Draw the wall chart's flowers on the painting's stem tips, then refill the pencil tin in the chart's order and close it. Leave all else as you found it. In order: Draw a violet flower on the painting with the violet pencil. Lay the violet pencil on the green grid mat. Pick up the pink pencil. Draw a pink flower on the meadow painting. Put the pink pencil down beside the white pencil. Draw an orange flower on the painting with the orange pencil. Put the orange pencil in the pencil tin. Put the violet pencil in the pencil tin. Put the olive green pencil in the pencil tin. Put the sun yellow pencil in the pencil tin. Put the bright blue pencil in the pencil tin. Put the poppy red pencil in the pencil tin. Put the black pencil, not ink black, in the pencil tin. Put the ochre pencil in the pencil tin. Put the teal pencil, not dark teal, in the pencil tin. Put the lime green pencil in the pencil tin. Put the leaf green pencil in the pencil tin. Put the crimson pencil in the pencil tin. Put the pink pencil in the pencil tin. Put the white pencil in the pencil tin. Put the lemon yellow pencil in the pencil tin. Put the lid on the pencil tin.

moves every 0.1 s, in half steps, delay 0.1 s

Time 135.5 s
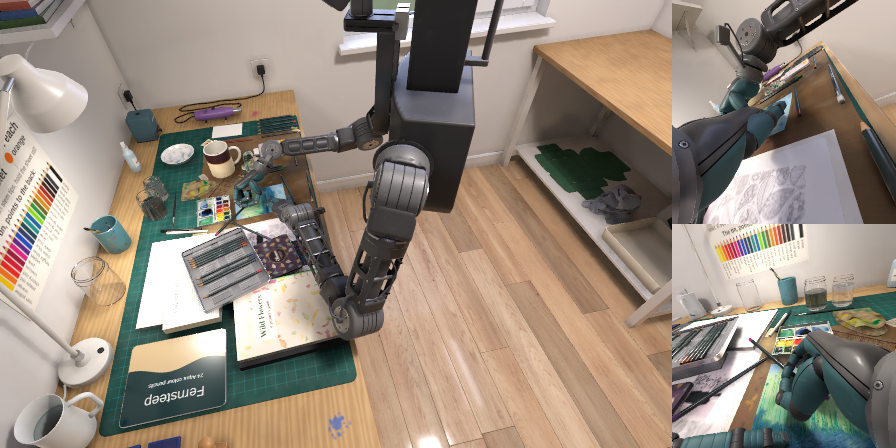C548 R414723471508571430401500488000t517540604i520552606m507544565r490542558e521694533 L446732465485596522555527421021t555396575i524366608m505354609r485365607e505697353

R502490500t502515491i503486490m500501500r500500499
R502490500t502510494i502491494m500500497r500501497
R502492500t501505497i502495497m500500497
Rt501500500i501500500m500500497r500501498
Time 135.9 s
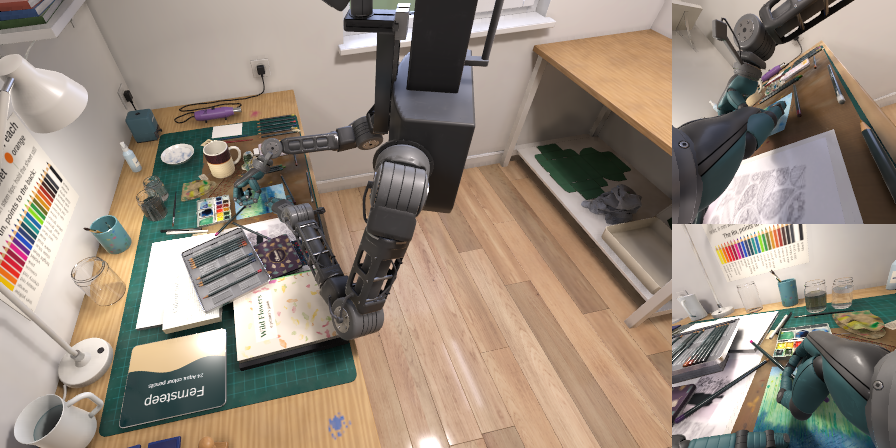C548 R414721472508571430401500488000t517541604i520551606m507544564r490543556e521694534 L446732465485596522555527421021t555396575i524366608m505354609r485365607e505697353

Rt500497501i500502501m500501498r500501498
Rm500501501r500500501
Rm500500503r500499502
R502492498502502500500t500498501i499502501m500499505r500498504
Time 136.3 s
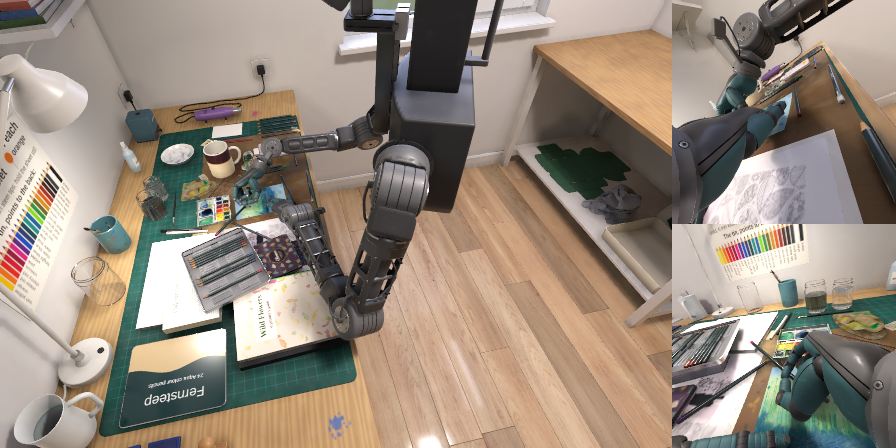C548 R414721471508571430401500488000t517538605i520553607m507545564r490543557e521694534 L446732465485596522555527421021t555396575i524366608m505354609r485365607e505697353

R500482498506506501500t500494501i499507501m500500506r500499505
R499480496514510502500t500492501i498510501m500500506r500500507
R497486496521516503500m500500506r500499506
R495488495525520504500t500497501i499504500m500499505r500499504
